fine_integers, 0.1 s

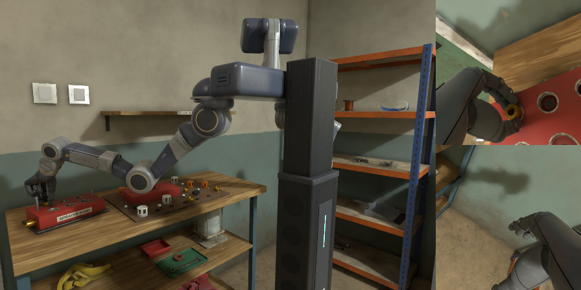R 231 -662 114, 0 0 -100, 100 0 0, 96, tips 15 -12 123, 21 106 124, 4 106 125, -13 107 122, -28 104 102. L 593 568 70, 0 0 -100, -92 -38 0, 19, tips 15 -29 125, 24 -64 125, 6 -62 126, -10 -43 56, -22 -42 51. Base. Camera -487 698 398, 74 -66 -13, -67 -74 0
23122,-66227,11388,-22193,-22199,20,9600,1494,-1202,12307,2112,10563,12425,394,10632,12533,-1255,10667,12163,-2815,10435,10224,59262,56774,7042,26120,-17453,-24,1910,1522,-2885,12503,2386,-6358,12528,640,-6232,12565,-1000,-4294,5561,-2200,-4208,5086,0,0,0

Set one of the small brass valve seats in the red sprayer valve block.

23114,-66233,11389,-22199,-22205,17,9600,1492,-1200,12307,2112,10562,12425,393,10631,12533,-1256,10666,12164,-2815,10434,10224,59235,56796,7387,26123,-17460,-18,2366,1522,-2585,12503,2386,-6658,12528,640,-6532,12565,-1011,-4320,5537,-2129,-4126,5069,-8,12,-1
